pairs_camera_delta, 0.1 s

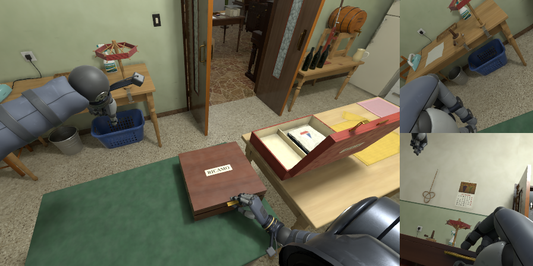R 141 290 764, -81 -5 58, -13 -96 -26, 6, tips 15 33 124, 15 64 126, 6 44 74, -10 40 66, -22 39 60. L -275 -41 584, -5 68 73, 51 65 -57, 0, tips 14 -39 124, 19 -49 125, 6 -44 68, -10 -41 61, -21 -40 55. Base. Head -28 43. Camera 1626, 0 -73 -68

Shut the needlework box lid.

R: position x=+0 y=+6 z=+6 rotation rx=-2.5 ry=+0.7 rz=-0.7 grip=-6 thumb thumb_x=+0 thumb_y=+1 thumb_z=+0 index index_x=+2 index_y=-15 index_z=-4 middle middle_x=-1 middle_y=+0 middle_z=+0 ring ring_x=+0 ring_y=+0 ring_z=+0 little little_x=+0 little_y=+0 little_z=+0 | L: position x=+0 y=-1 z=+2 rotation rx=-0.1 ry=+0.0 rz=+0.0 thumb thumb_x=+1 thumb_y=-5 thumb_z=-2 index index_x=+0 index_y=-2 index_z=+0 middle middle_x=+0 middle_y=+0 middle_z=+1 ring ring_x=+0 ring_y=+0 ring_z=+0 little little_x=+0 little_y=+0 little_z=+0 | base forward=+0 left=+0 turn_left=+0.0
